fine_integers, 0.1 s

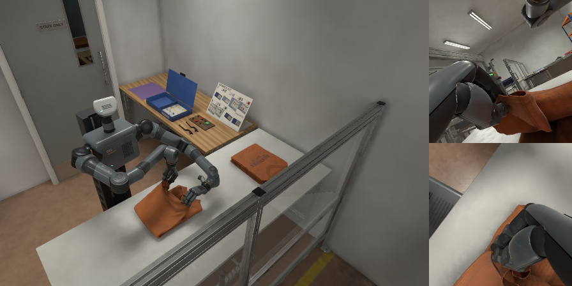R 355 130 911, -12 -69 -72, 10 71 -70, 0, tips 16 39 124, 24 51 125, 6 51 125, -13 47 121. L 582 102 912, -10 -77 -63, -10 64 -76, 0, tips 18 -44 121, 25 -61 126, 6 -59 126, -13 -53 121. Base. Camera 1416 -650 2195, -51 61 -60, 75 66 2
35474,13036,91068,-2124,-28380,11502,0,1593,3881,12367,2385,5145,12525,560,5130,12527,-1260,4732,12061,58204,10164,91174,775,-27225,12792,0,1797,-4418,12087,2473,-6090,12569,560,-5916,12562,-1307,-5270,12110,0,0,0

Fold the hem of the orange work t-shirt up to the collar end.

35661,14130,89977,-2190,-28318,11881,0,2191,7436,10522,2190,2803,11339,560,3853,11840,-1309,4702,12049,58377,11248,90201,772,-26916,13290,0,2078,-6931,10767,2269,-3839,11621,560,-4623,11945,-1319,-5209,12093,0,0,-1
